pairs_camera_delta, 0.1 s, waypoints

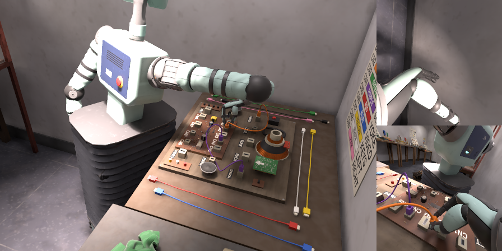R 161 -9 1322, -20 97 11, -94 -22 26, 6, tips 11 23 105, 14 46 106, 5 38 54. L -424 10 1767, 74 -60 31, 20 -24 -95, 81, tips 13 10 103, 18 -89 104, 3 -90 105. Base. Camera 1613, 4 -82 -56

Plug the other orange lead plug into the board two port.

R: position x=+0 y=+1 z=-1 rotation rx=-0.2 ry=-0.2 rz=+0.0 grip=-6 thumb thumb_x=+1 thumb_y=+10 thumb_z=-3 index index_x=+1 index_y=-9 index_z=-3 middle middle_x=+0 middle_y=+0 middle_z=+1 | L: position x=+0 y=+0 z=+0 thumb thumb_x=+0 thumb_y=+0 thumb_z=+0 index index_x=+0 index_y=+0 index_z=+0 middle middle_x=+0 middle_y=+0 middle_z=+0 | base forward=+0 left=+0 turn_left=+0.0
